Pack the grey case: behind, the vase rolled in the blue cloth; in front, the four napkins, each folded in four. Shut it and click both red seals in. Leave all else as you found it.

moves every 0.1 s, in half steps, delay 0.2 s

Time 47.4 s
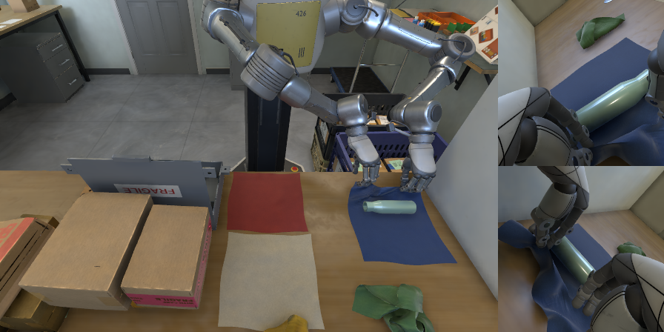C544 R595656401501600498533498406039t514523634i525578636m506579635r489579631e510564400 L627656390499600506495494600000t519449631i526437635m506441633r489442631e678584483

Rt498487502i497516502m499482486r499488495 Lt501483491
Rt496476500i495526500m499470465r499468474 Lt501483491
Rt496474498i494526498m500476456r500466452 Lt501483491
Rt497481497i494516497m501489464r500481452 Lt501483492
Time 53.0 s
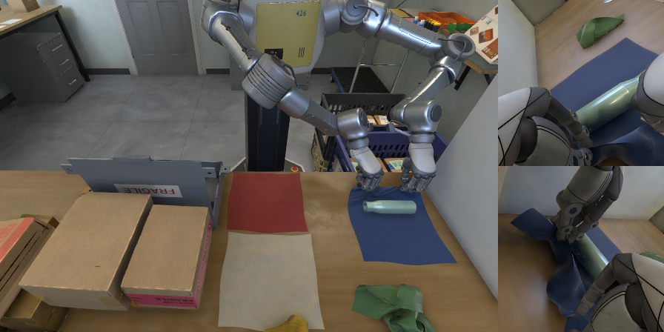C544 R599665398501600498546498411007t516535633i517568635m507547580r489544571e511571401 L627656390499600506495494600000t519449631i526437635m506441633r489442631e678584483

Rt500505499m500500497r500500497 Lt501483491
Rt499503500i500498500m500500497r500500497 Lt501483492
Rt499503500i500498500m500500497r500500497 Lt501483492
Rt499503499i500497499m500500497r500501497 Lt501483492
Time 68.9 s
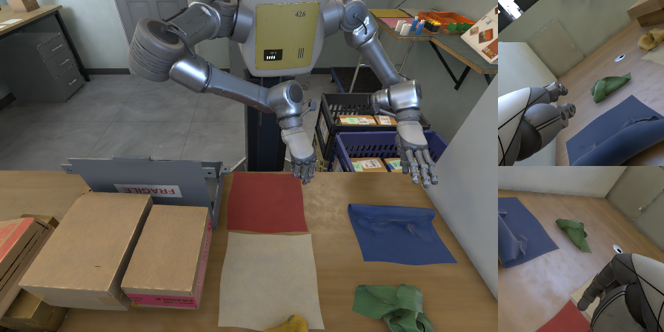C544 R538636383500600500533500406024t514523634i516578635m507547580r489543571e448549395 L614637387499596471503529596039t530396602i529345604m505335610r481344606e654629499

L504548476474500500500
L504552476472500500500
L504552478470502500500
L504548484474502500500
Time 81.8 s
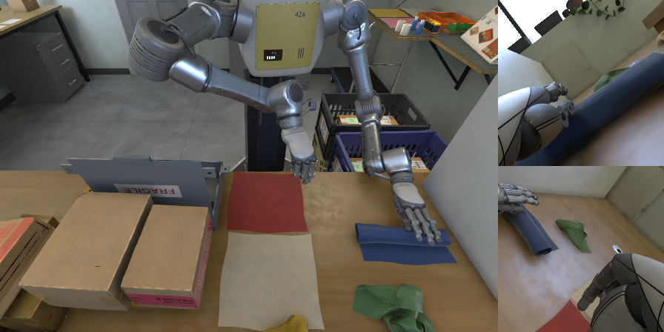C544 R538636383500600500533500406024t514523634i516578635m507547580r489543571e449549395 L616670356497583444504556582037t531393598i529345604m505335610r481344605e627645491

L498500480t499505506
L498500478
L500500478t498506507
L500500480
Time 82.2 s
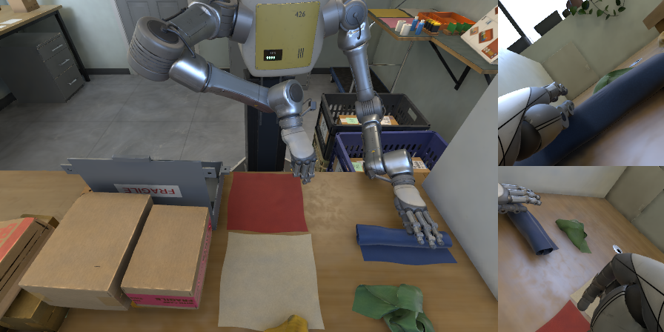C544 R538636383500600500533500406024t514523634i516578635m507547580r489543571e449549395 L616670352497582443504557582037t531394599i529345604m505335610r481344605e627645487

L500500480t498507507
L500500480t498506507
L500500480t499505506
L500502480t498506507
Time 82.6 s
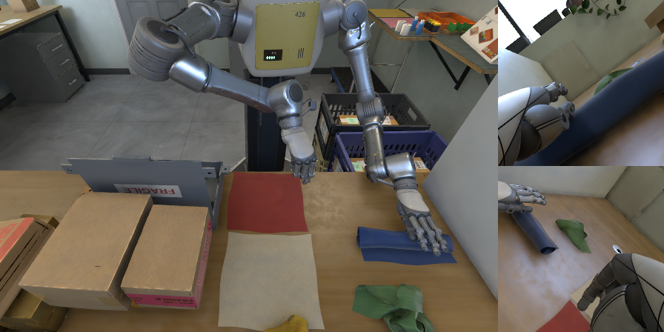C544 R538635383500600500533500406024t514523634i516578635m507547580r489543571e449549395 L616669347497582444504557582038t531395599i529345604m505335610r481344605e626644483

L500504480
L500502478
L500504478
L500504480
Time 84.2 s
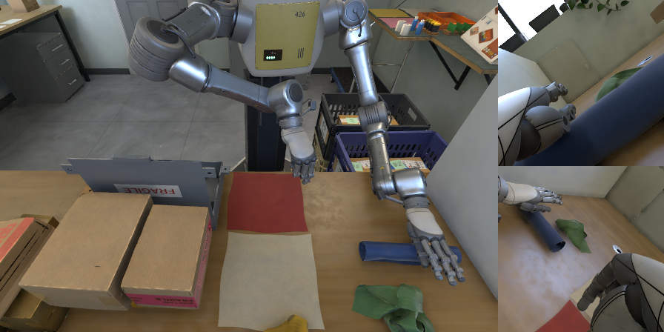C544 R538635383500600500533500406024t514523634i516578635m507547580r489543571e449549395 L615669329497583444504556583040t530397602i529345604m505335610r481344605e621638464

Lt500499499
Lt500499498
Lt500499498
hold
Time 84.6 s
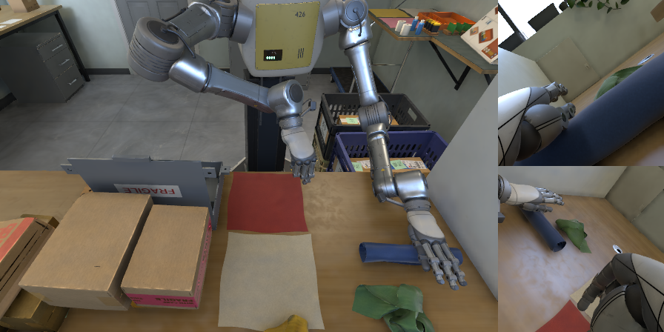C544 R538636383500600500533500406024t514523634i516578635m507547580r489543571e449549395 L615669328497583444504556583038t531395600i529345604m505335610r481344605e621637464

L500500500t500499499
L500500492
L500500484
L498498482
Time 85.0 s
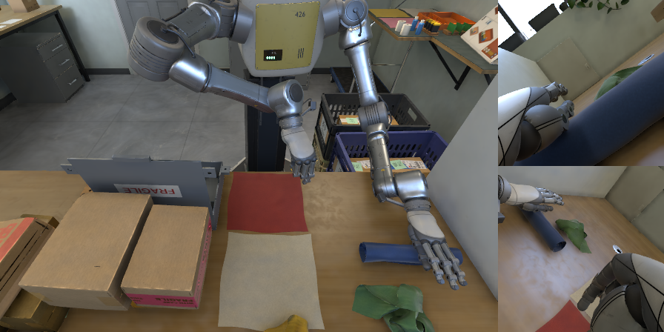C544 R538635383500600500533500406024t514523634i516578635m507547580r489543571e449549395 L615669328498583444504556583037t531393597i529345604m505335610r481344605e620637463

L498498482t500501501
L498500480
L498500480
L500502482t500501501
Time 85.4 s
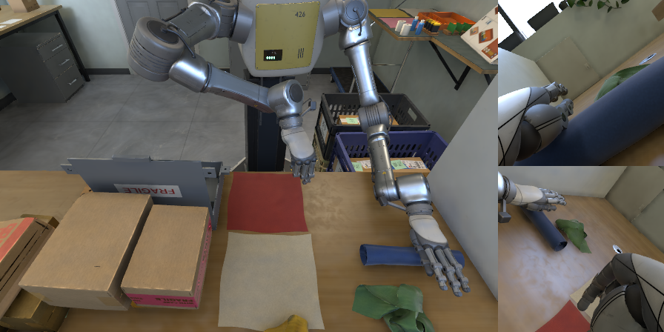C544 R538635383500600500533500406024t514523634i516578635m507547580r489543571e449549395 L615669323497583444504556583036t532392596i529345604m505335610r481344605e619635459

L500502482
L500502482
L500502484t500500501
L500500490t500502502
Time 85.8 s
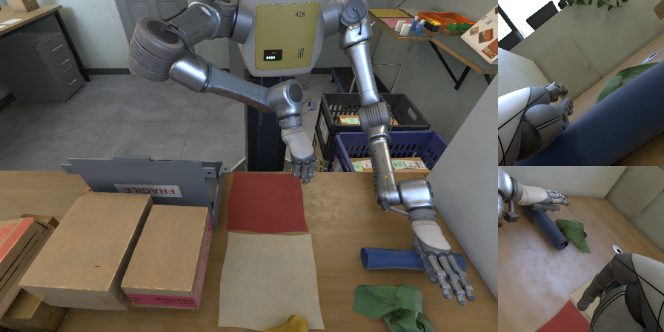C544 R538635383500600500533500406024t514523634i516578635m507547580r489543571e449549395 L614669319497583444504556583035t532392595i529345604m505335610r481344605e617632454

Lt500501502
Lt500501502
Lt500501501
Lt500501501
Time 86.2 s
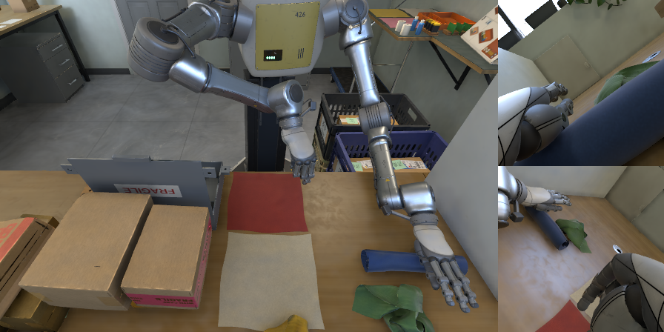C544 R538636383500600500533500406024t514523634i516578635m507547580r489543571e449549395 L614670317498583444504556583036t531392597i529345604m505335610r481344605e616631452

Lt499502503
Lt499503504
L500496502t499502503
hold
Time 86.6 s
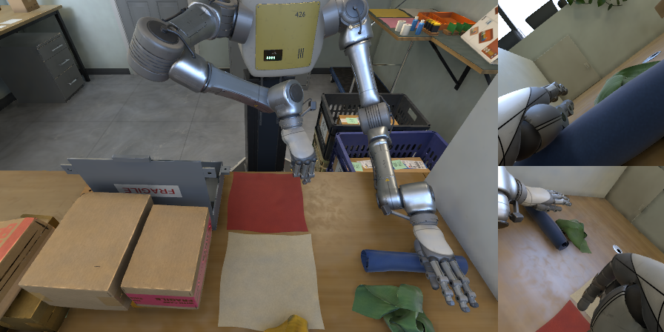C544 R538635383500600500533500406024t514523634i516578635m507547580r489543571e449549395 L614670317498583444504556583038t531394599i529345604m505335610r481344605e616631452

L500496502
hold
hold
hold
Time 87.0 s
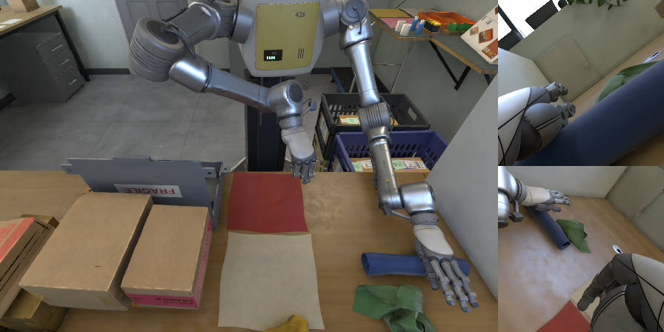C544 R538636383500600500533500406024t514523634i516578635m507547580r489543571e449549395 L615669317498583444504556583039t530396601i529345604m505335610r481344605e616631452

L500496502
L500494502
L500490502
L498484502
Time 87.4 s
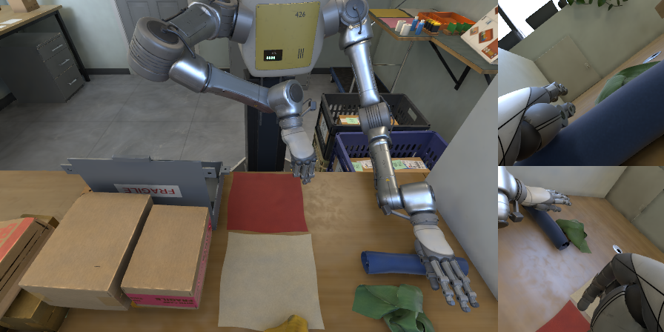C544 R538636383500600500533500406024t514523634i516578635m507547580r489543571e449549395 L615669317498583444504556583039t530395601i529345604m505335610r481344605e616631452

L498480502
L500474502502500500500
L500468504508500500500
L498464506514500500500
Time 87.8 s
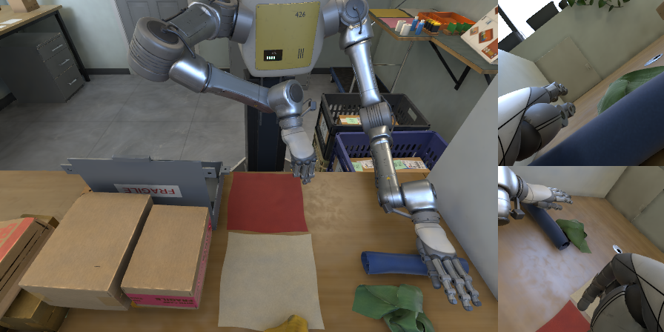C544 R538636383500600500533500406024t514523634i516578635m507547580r489543571e449549395 L614666317498583444504556583039t530395601i529345604m505335610r481344605e618631453

L494460514520500500500e550466490
L492452522522500500500e554462490
L490446530522500500500e552462494
L488444536522500498500e544464494
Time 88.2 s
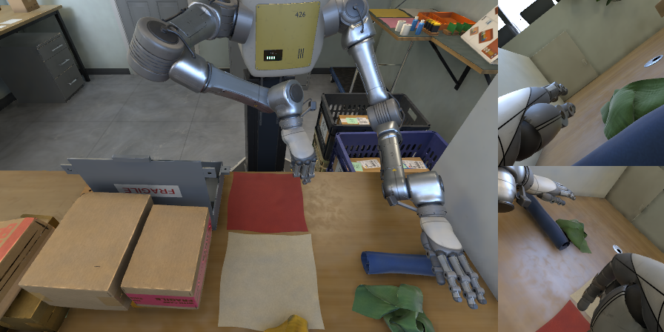C544 R538636383500600500533500406024t514523634i516578635m507547580r489543571e449549395 L614659319498589454504546589039t530395601i529345604m505335610r481344605e628625452

L488446538522502498500e538468494
L488450536518502500500e530472492
L490458528514500500500
L492468520510500500500
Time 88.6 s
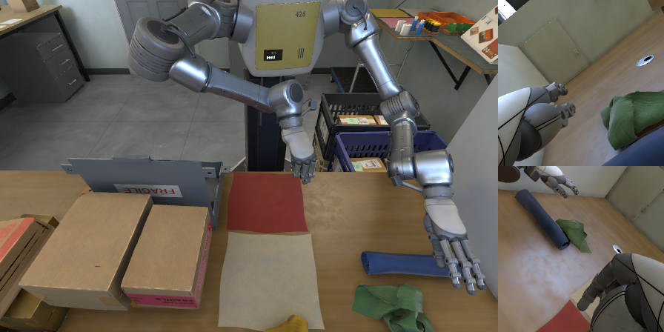C544 R538636383500600500533500406024t514523634i516578635m507547580r489543571e449549395 L612648327499595468505532595039t530395601i529345604m505335610r481344605e637619452

L496482512
hold
hold
hold
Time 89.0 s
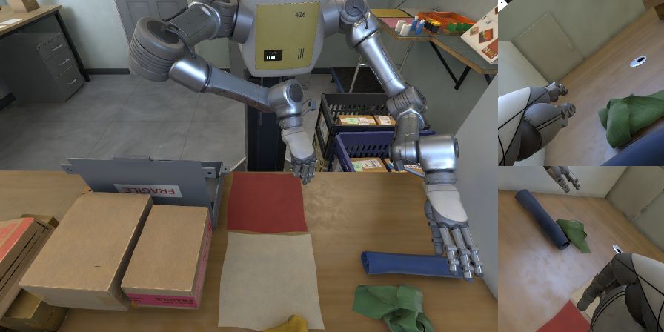C544 R538636383500600500533500406024t514523634i516578635m507547580r489543571e449549395 L611643331499596474505526596039t530395601i529345604m505335610r481344605e639617451

hold
Lt498509509i499505506m500502502
Lt491540529i498518518m500514513r502506506
Lt484576535i497528524m501529520r505518516
Lt482596520i497535522m501542519r506530520
Lt488571505m501537511r505532517
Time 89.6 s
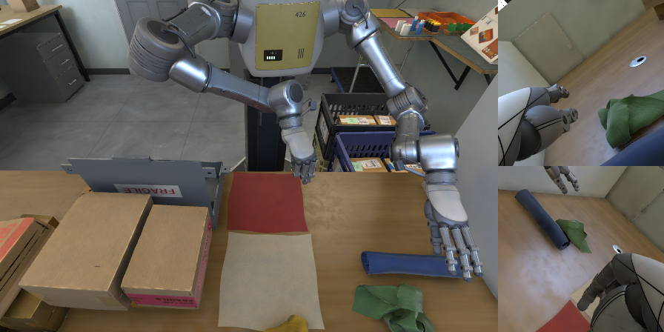C544 R538636383500600500533500406024t514523634i516578635m507547580r489543571e449549395 L611643331499596474505526596053t524420622i528357617m505344620r482348610e639617451

Lt494542495i499512505r503523509
Lr502512504
Lt499507498
L500498502502500500500t500501500i500499500m500502500r500504501
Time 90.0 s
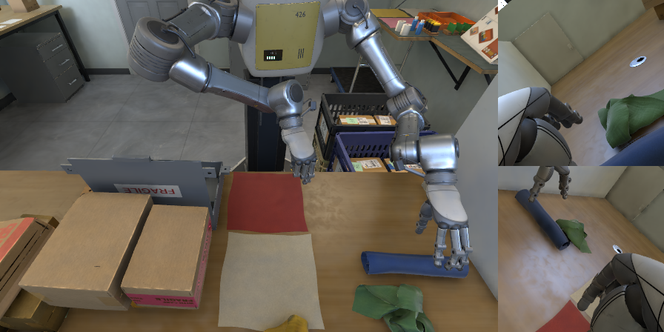C544 R538636383500600500533500406024t514523634i516578635m507547580r489543571e449549395 L611643331499596474505526596101t509506634i525390636m506387635r488384630e639617451

L498500498504500500500
L496504496506500500500t501496501m500502500
L494508492512502500500t501494500i500503500m500505500r500504500
L494510490516502500500t501494500i500506500m500507500r500506500
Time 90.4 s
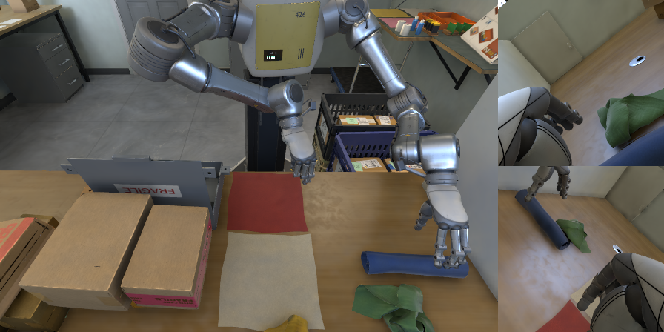C544 R538635383500600500533500406024t514523634i516578635m507547580r489543571e449549395 L611644330499597476505524597104t509509633i525389635m506389635r488389631e638616450

L494514490518502498500i500508500r500509500
L496518490520502498500t501495500i500504500m500506500r500505500
L496518492518502498500t501495500i500504500m500506500r500505500
L498520496516502500500t501495500i500506500m500506500r500505500
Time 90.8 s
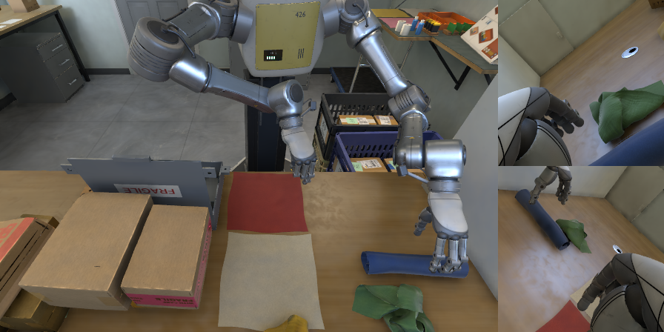C544 R538636383500600500533500406024t514523634i516578635m507547580r489543571e449549395 L610647328500599488506512599089t510502634i525397636m506396635r489397631e635611443

L498520498510500500500t501495500i500504500m500505500r500505500
L498520500506500500500t501495500i500504500m500505500r500505500
L500522500t501495500i500504500m500505500r500505500
L500524500502500498500t501496500i500504500m500504500r500504500
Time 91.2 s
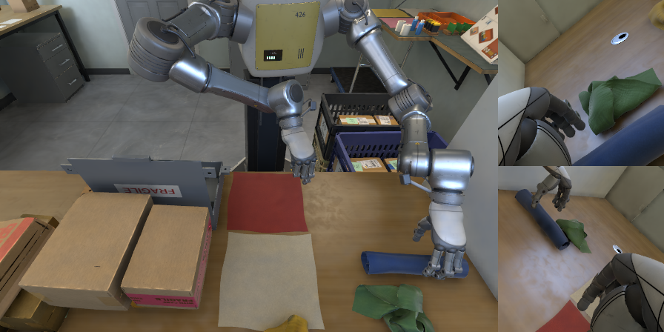C544 R538636383500600500533500406024t514523634i516578635m507547580r489543571e449549395 L609652327500600498507502600076t511495634i525402636m506403635r489403631e632609439

L500524502i500504500
L498522502500500500500t500493500i500503500m500502500
L498520502t500499500i500501500m500501500
L500516502
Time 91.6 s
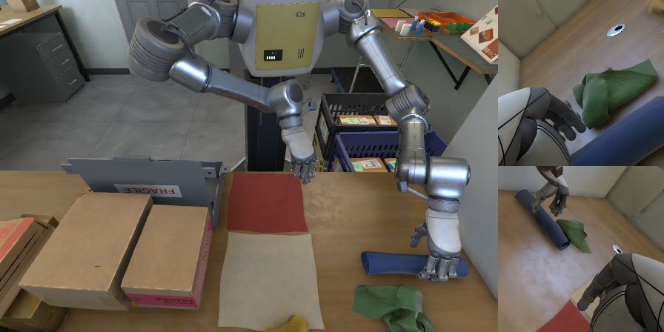C544 R538636383500600500533500406024t514523634i516578635m507547580r489543571e449549395 L609658327500600500507500600066t512490634i525408636m506408635r489407631e630610439

L500512502
L498508502
L498502502
hold
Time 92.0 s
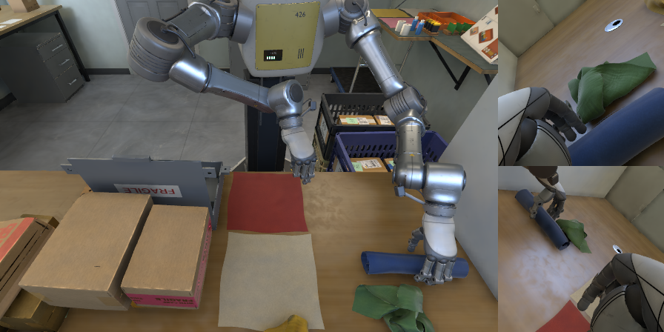C544 R538636383500600500533500406024t514523634i516578635m507547580r489543571e449549395 L609662327500600500507500600065t512489634i525408636m506408635r489407631e629611439

hold
Lt501496500i500503500m501503500r500503500
Lt501495500i500504500m501505500r500505500
Lt501495500i500504500m500505500r500505500
Lt501496500i500505500m500505500r500505500
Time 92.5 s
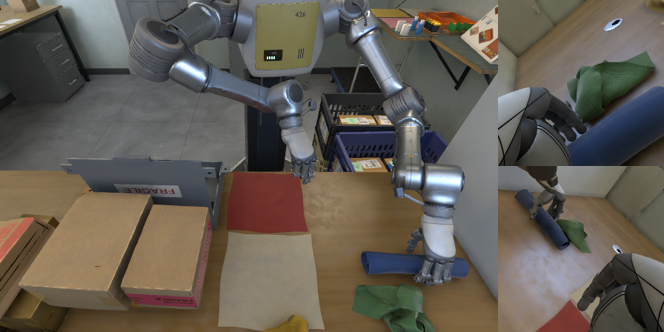C544 R538636383500600500533500406024t514523634i516578635m507547580r489543571e449549395 L609662327500600500507500600059t513486634i525411636m507411635r489410631e629611439

Lt501496500i500505500m500505500r500505500
Lt501496500i500505500m500505500r500505500
Li500505499m500505500r500505500
Lt500497500i500505499m500505500r500505500
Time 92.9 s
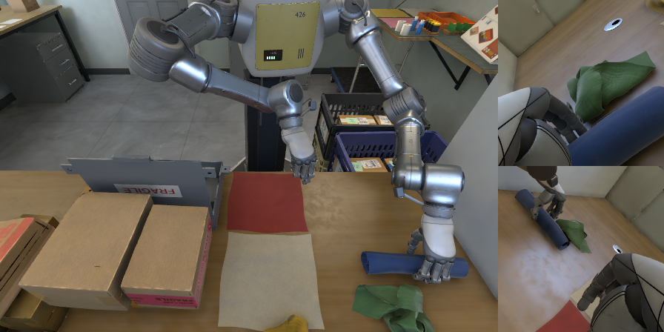C544 R538636383500600500533500406024t514523634i516578635m507547580r489543571e449549395 L609662327500600500507500600048t513481634i525417636m507418635r489416631e629611439

Lt500497500i500505500m500505500r500505500
Lt501496500m500505500r500505500
Li500504500m500505500r500505500
Lt500499500i500505500m500506500r500506500
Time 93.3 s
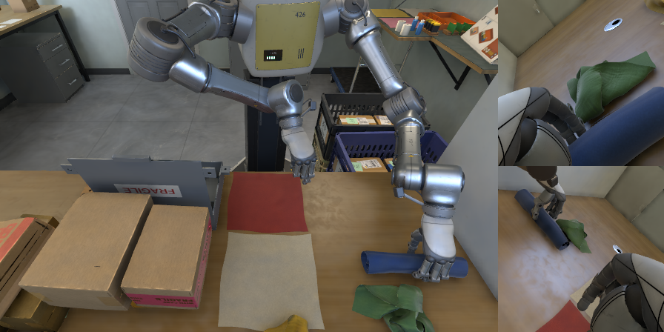C544 R538636383500600500533500406024t514523634i516578635m507547580r489543571e449549395 L609662327500600500507500600043t513481634i525421635m507422636r489422632e629611439

Lt500499500i500505500m500506500r500506500
Li500505500m500507499r500506499
Lt500497500i500506500m500507499r500507499
Li500506500m500507499r500507499
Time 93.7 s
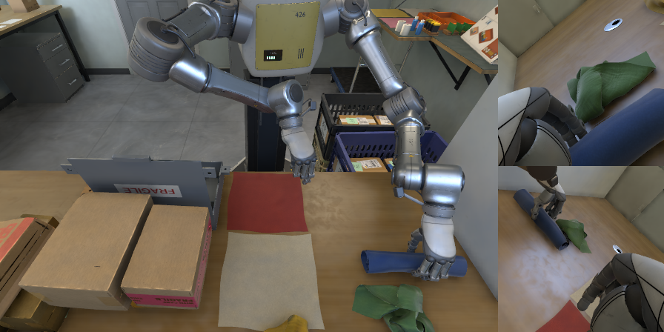C544 R538636383500600500533500406024t514523634i516578635m507547580r489543571e449549395 L609662327500600500507500600043t513485634i525425636m507426636r489426632e629611439

Lt501496499i500507499m500507499
Lt501496499i500508499m500507499r500506499
Lt501495500m500507499r500506499
Lt501495500i499506499m500507499r500506500
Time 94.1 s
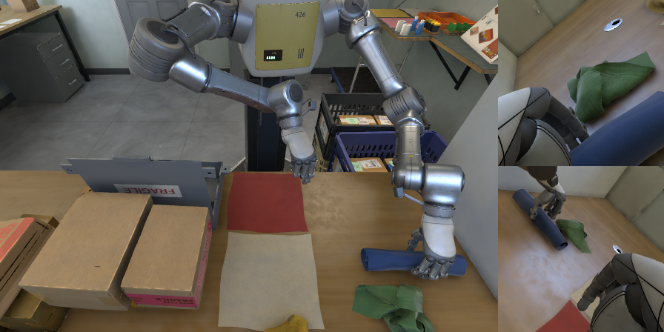C544 R538636383500600500533500406024t514523634i516578635m507547580r489543571e449549395 L609662327500600500507500600043t512490634i525431636m507431636r489431632e629611439

Li499507499m500502499r500506500
Lt501494500r500507499
Lt501494500i500507499r500508499
Lt501488500i499504498m499503499r500504498
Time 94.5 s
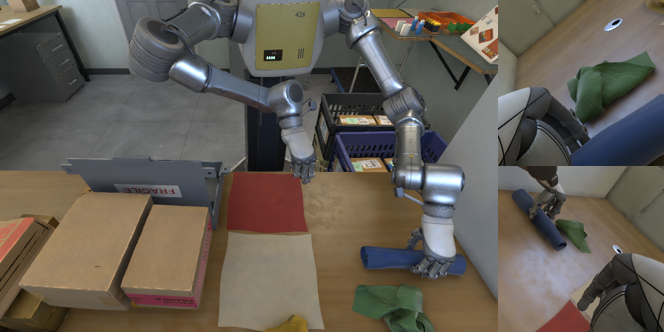C544 R538636383500600500533500406024t514523634i516578635m507547580r489543571e449549395 L609662327500600500507500600043t511493634i525434636m507433636r488434633e629611439

Lt502478499i499508497m499505499r500505498
Lt503469497i498512495m499507498r500506497
Lt503468496i498513495m500507497r500505498
Lt503468496i498514495m500507497
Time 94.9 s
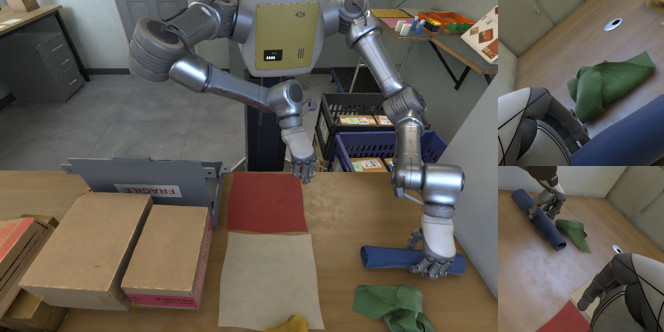C544 R538636383500600500533500406024t514523634i516578635m507547580r489543571e449549395 L609662327500600500507500600042t512493634i525435636m506435635r488435632e629611439

Lt503469496
Lt503468496m500508497
Lt503468496
Lt503468496
L500494502498500500500t503468496
L500488504496500500500t503468496
L500484504496500500500t503468496
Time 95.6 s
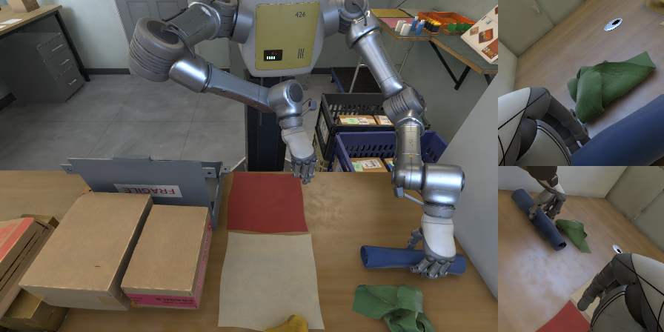C544 R538636383500600500533500406024t514523634i516578635m507547580r489543571e449549395 L609662327500600500507500600041t512492634i525435636m507435635r488434632e629611439

L498478506496500500500t503468496i498515495
L498474508494500500500t503468496
L498470508492500500500t503468496i497515495
L496468508492500502500t503468496
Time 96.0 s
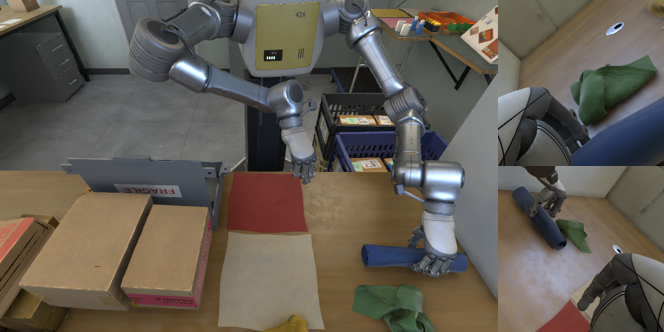C544 R538636383500600500533500406024t514523634i516578635m507547580r489543571e449549395 L609658327500600497507503600041t512492634i526435636m507435635r488434632e631612441

L494466512490498502500t503468496
L494466518486498500500t503468496m499509497
L490464526486498500500t503468496
L486460532486496502500t503468496e518516530
